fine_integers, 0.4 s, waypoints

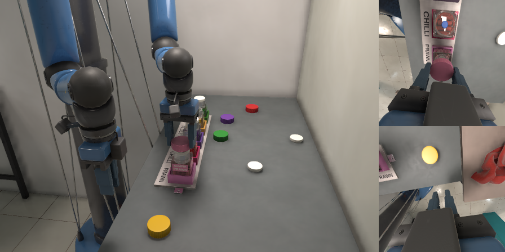R 309 -338 142, 0 0 -100, 36 -93 0, 17. L 334 -85 129, 0 0 -100, 97 25 0, 54. Base. Camera 725 -688 541, -46 76 -45, 86 50 -2
30927,-33824,14163,-30854,-5664,-31,1723,33448,-8501,12896,19197,24849,74,5394,0,0,0

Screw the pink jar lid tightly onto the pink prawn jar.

30954,-33806,14165,-30855,-5664,-28,1723,33470,-8507,11426,19202,24851,75,4011,0,-1,2
